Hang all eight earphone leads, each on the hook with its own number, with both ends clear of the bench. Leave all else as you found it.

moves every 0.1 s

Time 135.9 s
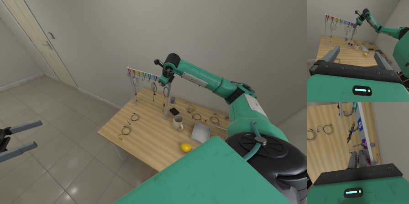C545 R517607395488590542551469580008e607586341 L403583289579514560562483423110e365615171 E471544

hold
hold
hold
hold
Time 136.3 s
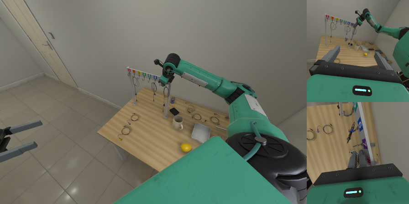C545 R517607395488590542551469580008e607586341 L403583289579514560562483423110e365615171 E471544

hold
hold
hold
hold
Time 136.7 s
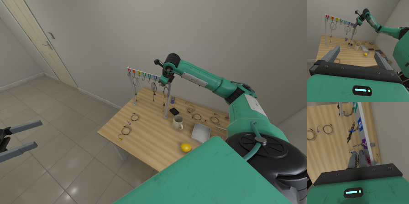C545 R517607395488590542551469580008e607586341 L403583289579514560562483423110e365615171 E471544

hold
hold
Re493512501
R500499499e487525500
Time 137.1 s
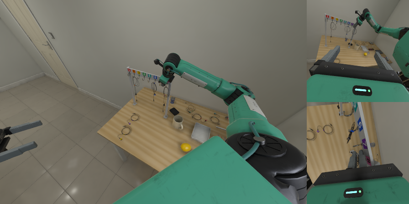C545 R517607395488590542551469580008e606587341 L403583289579514560562483423110e364615171 E471544

Re483531499
R500499499e481531499
Re479532498
R500499498e477533497
